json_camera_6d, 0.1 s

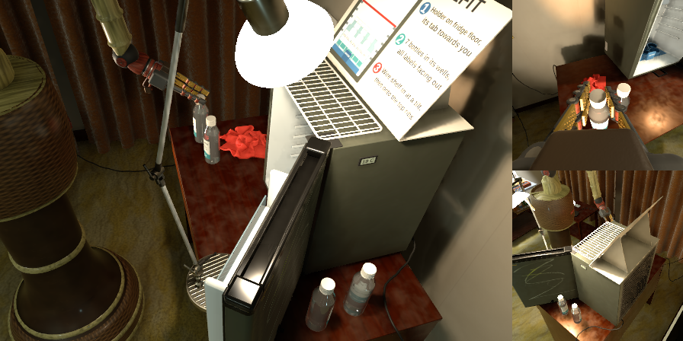R -193 -258 1410, 84 43 34, -6 69 -72, 31. Base. Camera 1780, 5 -72 -69
{"arm": {"position": [-0.193, -0.258, 1.410], "rotation": [0.547, -0.584, -0.600, -0.055, 0.689, -0.722], "gripper": 0.031}, "base": [0.000, 0.000, 0.000]}

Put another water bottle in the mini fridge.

{"arm": {"position": [-0.193, -0.259, 1.409], "rotation": [0.545, -0.585, -0.601, -0.059, 0.688, -0.723], "gripper": 0.020}, "base": [0.000, 0.000, 0.000]}
